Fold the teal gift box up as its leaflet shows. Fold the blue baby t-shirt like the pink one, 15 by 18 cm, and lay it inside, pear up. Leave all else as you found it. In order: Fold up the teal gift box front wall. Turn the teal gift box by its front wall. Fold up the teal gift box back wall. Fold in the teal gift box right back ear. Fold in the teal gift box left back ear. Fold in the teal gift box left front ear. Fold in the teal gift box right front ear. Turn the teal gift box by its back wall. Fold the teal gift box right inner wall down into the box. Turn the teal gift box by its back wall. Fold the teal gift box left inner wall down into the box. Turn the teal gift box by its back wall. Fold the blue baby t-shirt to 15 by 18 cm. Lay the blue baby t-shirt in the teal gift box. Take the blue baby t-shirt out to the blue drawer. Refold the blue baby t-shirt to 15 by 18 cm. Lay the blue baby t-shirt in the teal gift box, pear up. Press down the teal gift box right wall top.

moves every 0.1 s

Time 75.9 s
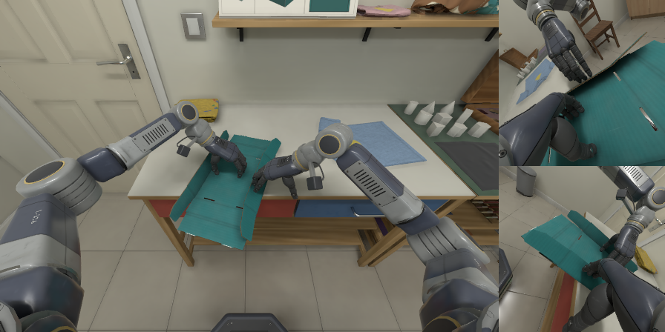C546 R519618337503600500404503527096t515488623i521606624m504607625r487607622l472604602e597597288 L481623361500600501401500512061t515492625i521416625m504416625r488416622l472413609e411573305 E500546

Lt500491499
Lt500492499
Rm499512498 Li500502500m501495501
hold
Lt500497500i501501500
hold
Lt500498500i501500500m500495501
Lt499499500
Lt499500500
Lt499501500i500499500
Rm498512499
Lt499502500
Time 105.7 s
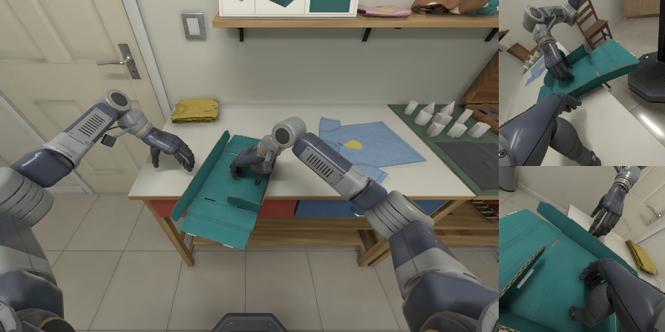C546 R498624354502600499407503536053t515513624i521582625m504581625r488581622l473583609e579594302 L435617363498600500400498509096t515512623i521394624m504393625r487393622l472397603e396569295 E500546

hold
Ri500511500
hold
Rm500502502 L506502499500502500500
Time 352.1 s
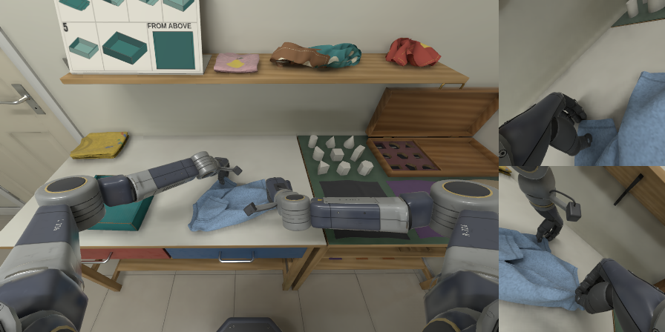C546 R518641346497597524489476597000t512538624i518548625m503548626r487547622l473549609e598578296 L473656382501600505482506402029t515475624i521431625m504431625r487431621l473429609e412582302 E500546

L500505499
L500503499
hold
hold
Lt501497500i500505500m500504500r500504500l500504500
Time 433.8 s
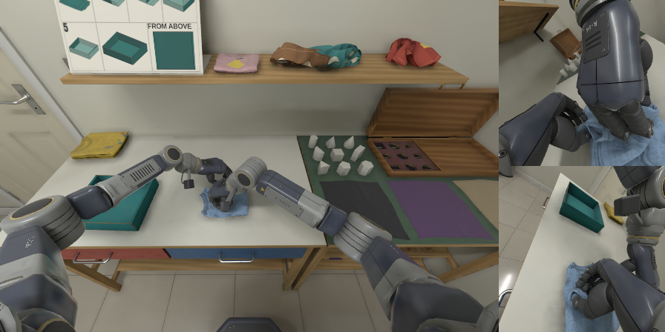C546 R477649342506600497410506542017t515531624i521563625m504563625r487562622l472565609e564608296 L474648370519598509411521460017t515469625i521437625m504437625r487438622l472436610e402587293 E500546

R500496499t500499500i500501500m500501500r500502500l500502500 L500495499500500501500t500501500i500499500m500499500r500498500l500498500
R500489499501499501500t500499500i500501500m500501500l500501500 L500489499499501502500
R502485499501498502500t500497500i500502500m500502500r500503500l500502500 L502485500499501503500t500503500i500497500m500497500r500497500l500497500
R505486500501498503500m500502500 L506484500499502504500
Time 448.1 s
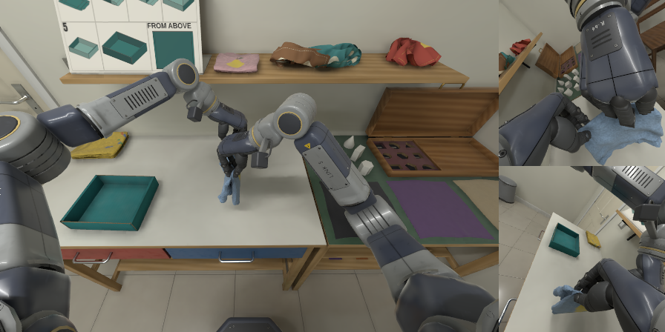C546 R488596336490599504408490537000t514538625i521553626m503553626r487548622l473549609e569599301 L489596363500600500402500483002t515469624i524452625m503452626r487453621l473451609e411549304 E500546

hold
hold
hold
B500502500
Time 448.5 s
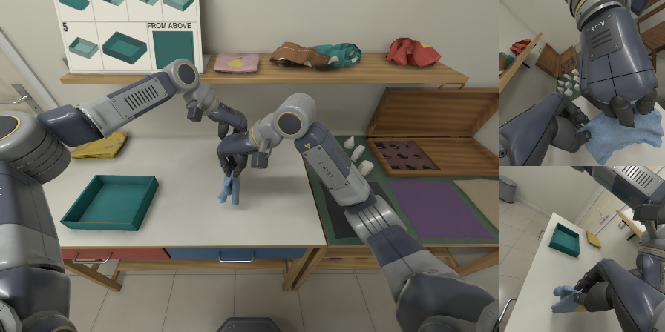C546 R488596336490599504408490537000t514538625i521553626m503553626r487548622l473549609e569599301 L489596363500600500402500483002t515469624i524452625m503452626r487453621l473451609e411549304 E500546

B500508500
B500518500
B500529500
B500540500
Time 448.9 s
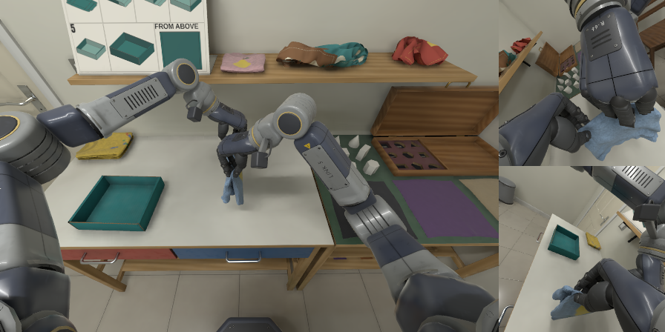C546 R487596336490599504408489537000t514538625i521553626m503553626r487548622l473549609e570599301 L488596363499600500402499483002t515469624i524452625m503452626r487453621l473451609e411549304 E500546

B500549500
B500555500
B500559500
B500561500
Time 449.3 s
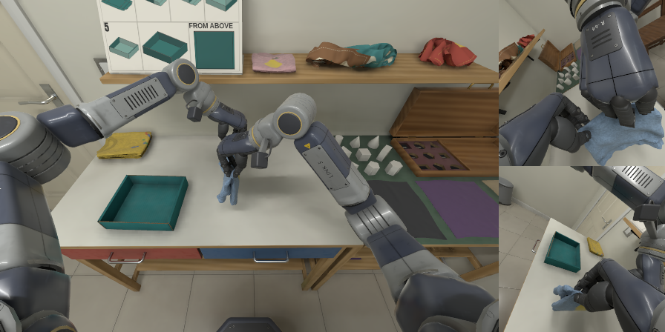C546 R488596336490599504408490537000t514538625i521553626m503553626r487548622l473549609e573599301 L489596363500600500402500483002t515469624i524452625m503452626r487453621l473451609e414549304 E500546

B499561500
B499559500
B500555500
B500549500
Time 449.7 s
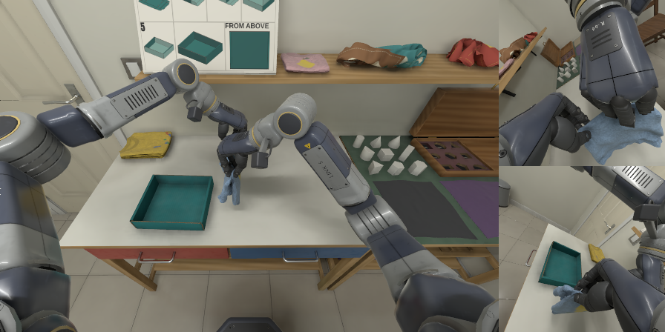C546 R488596336491599504408490537000t514538625i521553626m503553626r487548622l473549609e573599301 L489596363500600500402500483002t515469624i524452625m503452626r487453621l473451609e415549305 E500546

B500541500
B500531500
B500520500
B500509500
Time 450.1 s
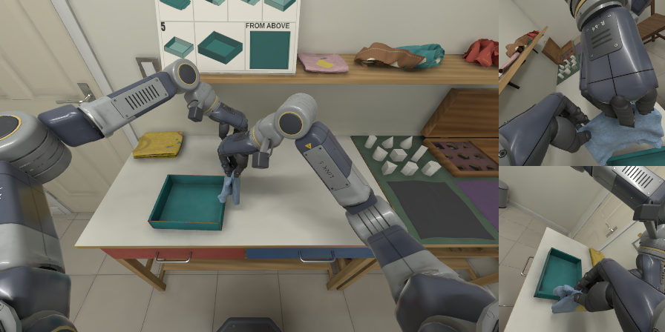C546 R489596336491599504408490537000t514538625i521553626m503553626r487548622l473549609e572599301 L490596363500600500402500483002t515469624i524452625m503452626r487453621l473451609e413549304 E500546

hold
hold
hold
hold
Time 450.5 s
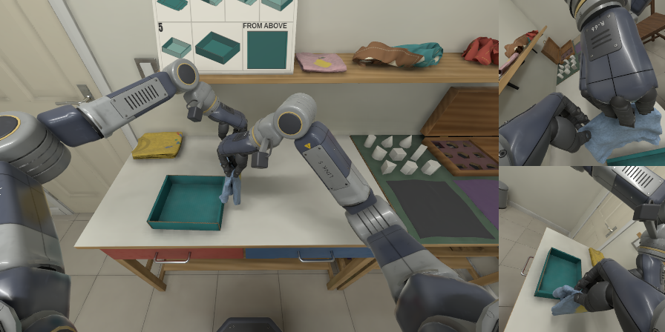C546 R488596336490599504408489537000t514538625i521553626m503553626r487548622l473549609e569599301 L489596363500600500402500483002t515469624i524452625m503452626r487453621l473451609e410549304 E500546

hold
hold
hold
hold
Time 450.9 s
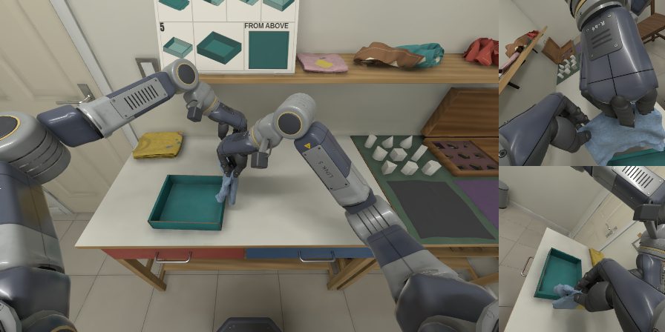C546 R488596336490599504408490537000t514538625i521553626m503553626r487548622l473549609e569599301 L489596363500600500402500483002t515469624i524452625m503452626r487453621l473451609e411549304 E500546

hold
hold
hold
hold
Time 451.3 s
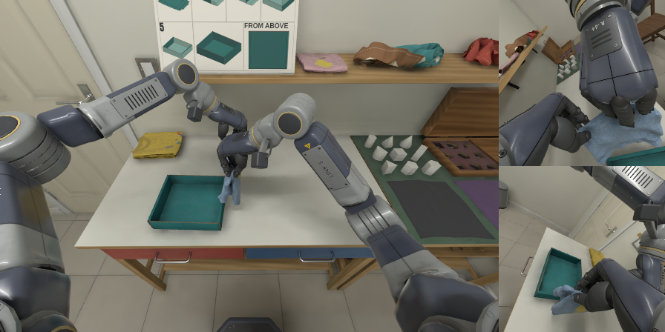C546 R488596336490599504408490537000t514538625i521553626m503553626r487548622l473549609e569599301 L489596363500600500402500483002t515469624i524452625m503452626r487453621l473451609e411549304 E500546

hold
hold
hold
hold
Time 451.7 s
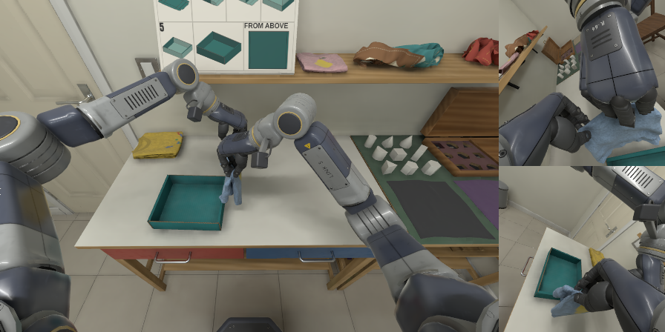C546 R488596336490599504408490537000t514538625i521553626m503553626r487548622l473549609e569599301 L489596363500600500402500483002t515469624i524452625m503452626r487453621l473451609e411549304 E500546

hold
hold
hold
hold
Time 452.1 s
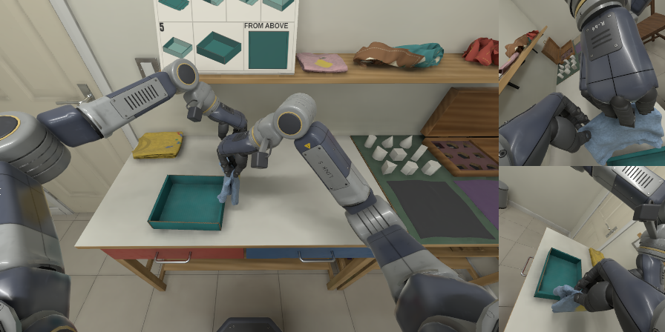C546 R488596336490599504408490537000t514538625i521553626m503553626r487548622l473549609e569599301 L489596363500600500402500483002t515469624i524452625m503452626r487453621l473451609e411549304 E500546

hold
hold
hold
hold
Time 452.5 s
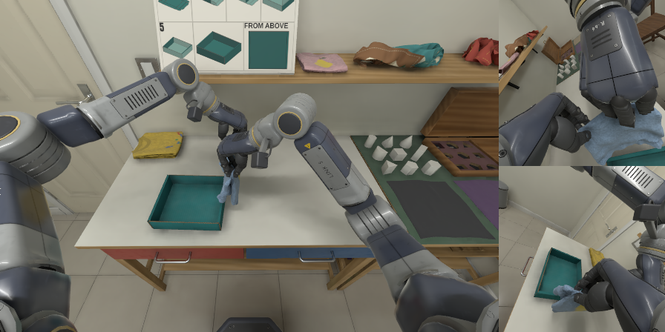C546 R488596336490599504408490537000t514538625i521553626m503553626r487548622l473549609e569599301 L489596363500600500402500483002t515469624i524452625m503452626r487453621l473451609e411549304 E500546

hold
hold
hold
hold
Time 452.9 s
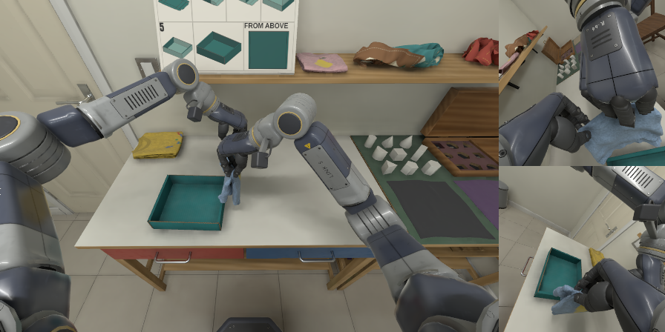C546 R488596336490599504408490537000t514538625i521553626m503553626r487548622l473549609e569599301 L489596363500600500402500483002t515469624i524452625m503452626r487453621l473451609e411549304 E500546

hold
hold
hold
hold
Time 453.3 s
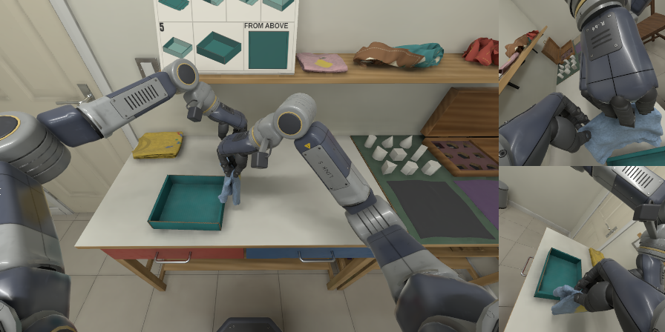C546 R488596336490599504408490537000t514538625i521553626m503553626r487548622l473549609e569599301 L489596363500600500402500483002t515469624i524452625m503452626r487453621l473451609e411549304 E500546

hold
R510510497500498500500 L510512496500502500500
R518522495500496500500 L520526493500503500500
R518531494 L520535493e510517507
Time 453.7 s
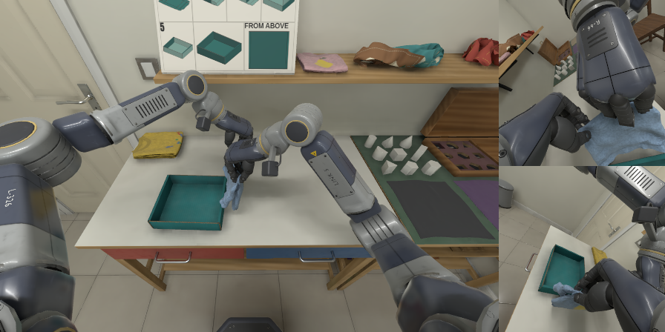C546 R493602335490599504406490534000t514538625i521553626m503553626r488547622l473549609e572603298 L494603362500600500401500485002t515469624i524452625m503452626r487453621l473451609e413552306 E500546

R512535494 L513538494500501500500e505519504
R502534496 L501536496e500519501
R490530498 L490531498
R478523499500499500500 L478522499
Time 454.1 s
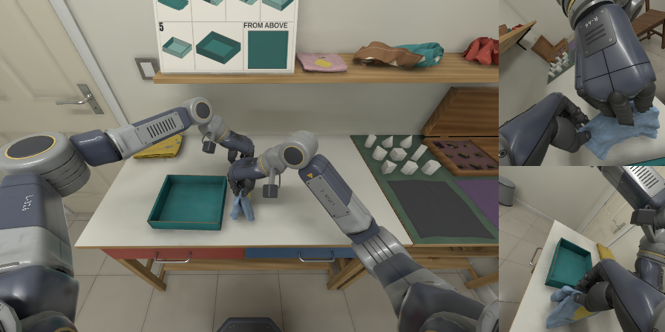C546 R491617334490599503406489534000t514538625i521553626m503553626r488547622l473549609e573612289 L493618361500600499401500486002t515469624i524452625m503452626r487453621l473451609e413560306 E500546

R469514499501498500500 L469513499
R464509498501498501500 L464508499e480508487
R462506498500498501500 L462505498501501499500e480505487
R462506498500497501500 L462506498e480506485
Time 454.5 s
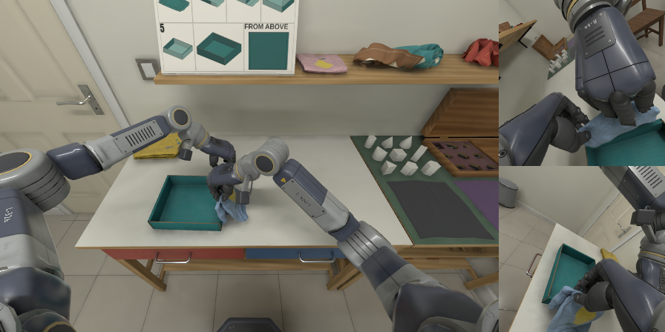C546 R476621334489599503405489530000t514538625i521553626m503553626r488547622l473549609e566611292 L477622361501600501401501486002t515469624i524452625m503452626r487453621l473451609e404564301 E500546

R462508499501496501500 L463508499500501499500e484510487
R464513500501496502500 L464512500e487512488
R466519500501496502500 L465518500e490513490
R468523500501495502500 L468522500500501499500e493516491
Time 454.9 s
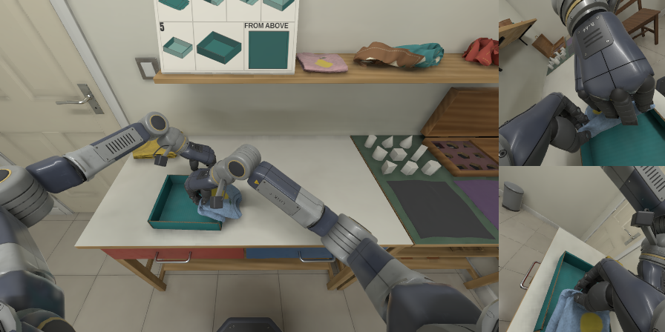C546 R460628334487599503404487524000t514538625i521553626m503553626r488547622l473549609e557610295 L461629361502600501401502487002t515469624i524452625m503452626r487453621l473451609e397568294 E500546

R471524500501496502500 L472523500e496516493
R483516499500498501500 L484515499
L496505499
hold
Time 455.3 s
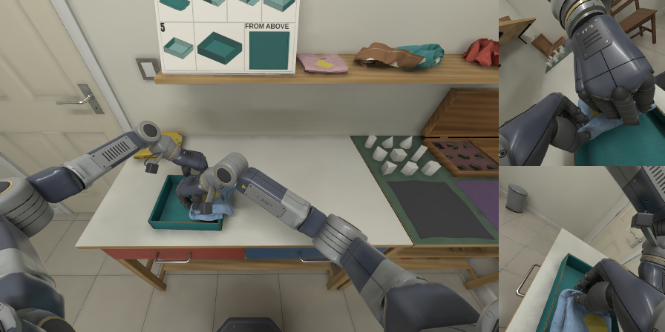C546 R453634334486599503403486521000t514538625i521553626m503553626r488547622l473549609e552610295 L455635361503600500401504488002t515469624i524452625m503452626r487453621l473451609e396573292 E500546

hold
hold
hold
hold
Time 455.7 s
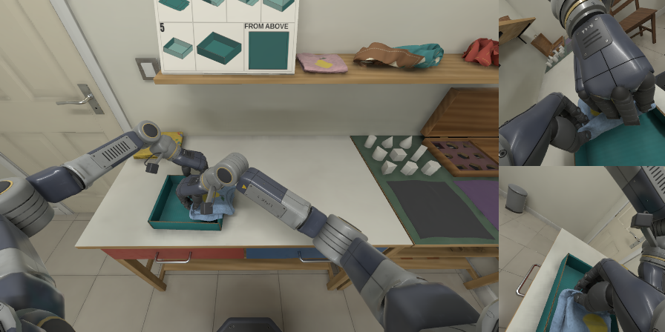C546 R453634334486599503403486521000t514538625i521553626m503553626r488547622l473549609e552610295 L455635361503600500401503488002t515469624i524452625m503452626r487453621l473451609e396573292 E500546

hold
hold
hold
hold
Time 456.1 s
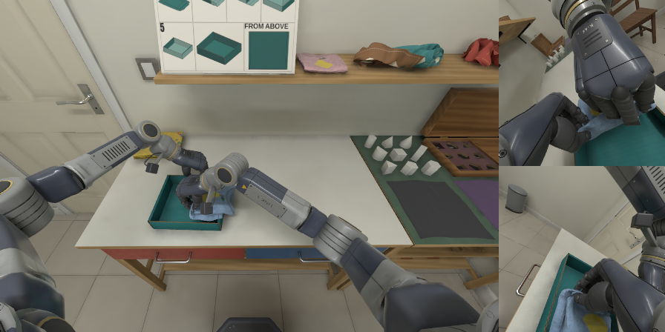C546 R453634334486599503403486521000t514538625i521553626m503553626r488547622l473549609e552610295 L455635361503600500401503488002t515469624i524452625m503452626r487453621l473451609e396573292 E500546

hold
hold
hold
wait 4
R488512500500498501500 L488511499
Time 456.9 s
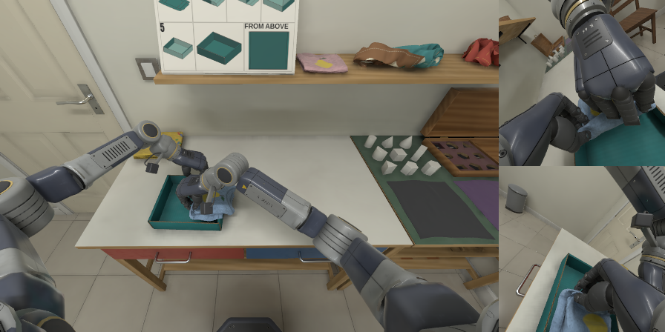C546 R453634334486599503403485520000t514538625i521553626m503553626r488547622l473549609e552610295 L455635361503600501401503488002t515469624i524452625m503452626r487453621l473451609e396573292 E500546

R475525500501496502500 L476523500500501499500
R471528500501495501500 L471527500500501498500
R473524500500495501500 L473524500
R475519500500496502500 L476519500e502508499
